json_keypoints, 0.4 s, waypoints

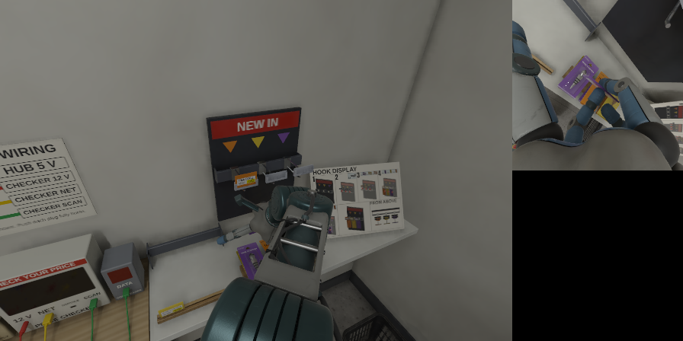R 527 155 240, 55 22 -80, 41 -91 3, 128, tips 0 -126 136, 16 0 161, 0 21 125, 4 0 147. Base. Camera 30 164 728, 87 1 -50, 1 -100 0
{"arm": {"points": [460.7, 128.4, 336.4, 496.9, 222.9, 238.3, 557.4, 87.8, 242.2], "thumb": [0.0, -126.3, 135.7], "index": [15.9, 0.0, 161.3], "middle": [0.0, 20.8, 124.5], "ring": [4.0, 0.0, 146.5]}, "base": [0.0, 0.0, 0.000]}

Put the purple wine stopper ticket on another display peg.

{"arm": {"points": [499.3, 56.0, 393.8, 538.3, 150.5, 296.9, 598.4, 15.8, 302.1], "thumb": [0.0, -125.7, 135.2], "index": [7.3, 0.0, 157.2], "middle": [0.0, 20.8, 124.6], "ring": [6.5, 0.0, 145.0]}, "base": [0.2, 0.0, 0.000]}
